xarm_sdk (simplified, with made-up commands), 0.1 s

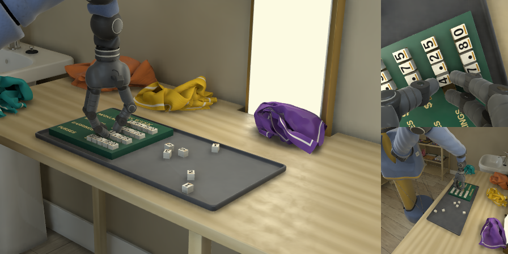R 615 -333 48, 1 0 -100, -65 76 0, 12, tips 0 -20 177, 15 17 179, -15 12 177. Base. Camera -769 -947 629, 90 26 -36, 29 -96 2
arm.set_servo_cartesian([614.6, -332.7, 47.7, -179.9, 0.3, -139.2])
arm.set_gripper_position(64)
arm.move_thumb(0.0, -19.7, 176.6)
arm.move_index(15.2, 16.7, 178.6)
arm.move_middle(-15.2, 11.9, 177.2)
base.move(0.0, 0.0, 0.0)

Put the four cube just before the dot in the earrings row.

arm.set_servo_cartesian([614.7, -332.6, 47.7, -179.9, 0.3, -139.2])
arm.set_gripper_position(92)
arm.move_thumb(0.0, -22.7, 176.7)
arm.move_index(15.2, 19.8, 178.6)
arm.move_middle(-15.2, 14.9, 177.2)
